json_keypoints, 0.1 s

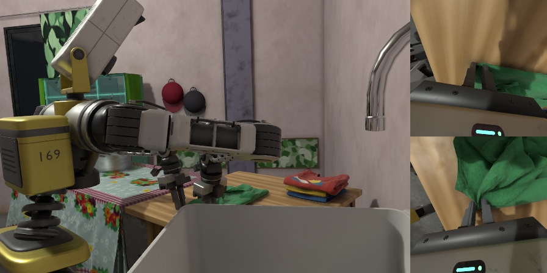R 410 -86 16, 6 19 -98, 100 0 6, 15. L 411 54 16, 6 -20 -98, 100 -1 6, 14. Base. Camera -337 -827 400, 71 70 -12, 70 -71 -5
{"right": {"points": [403.0, -109.5, 133.0, 392.9, -86.2, 14.4, 427.7, -86.4, 16.6]}, "left": {"points": [404.1, 78.0, 132.9, 427.8, 53.7, 16.5, 393.5, 54.0, 14.5]}, "base": [0.0, 0.0, 0.000]}

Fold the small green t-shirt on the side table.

{"right": {"points": [404.8, -109.8, 129.0, 398.3, -86.8, 10.6, 426.1, -86.9, 12.4]}, "left": {"points": [407.2, 77.0, 130.2, 426.6, 54.0, 13.2, 399.3, 54.3, 11.9]}}
